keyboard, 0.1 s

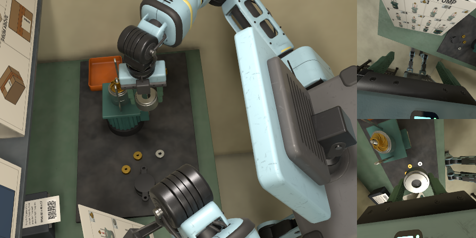R -122 1062 755, 0 100 1, 100 0 7, 59. L -20 877 302, 0 100 0, -22 0 98, 110. Base. Camera 1337, -3 84 54, 100 4 0

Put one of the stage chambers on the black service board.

R> d13 f22 s13 x10
